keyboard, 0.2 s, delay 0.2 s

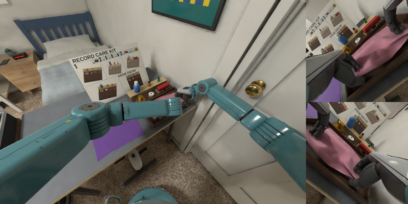R 174 530 472, -1 100 1, -59 -1 81, 28, tips 15 25 125, 21 68 126, 4 68 125. L 28 531 368, 0 100 1, 58 1 -81, 27, tips 15 -26 125, 21 -68 125, 4 -68 125. Base. Head 0 49. Camera 559, 0 75 66, 100 0 0

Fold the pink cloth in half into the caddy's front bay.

R> f2 L> thumb 0 1 0 index 0 -1 1
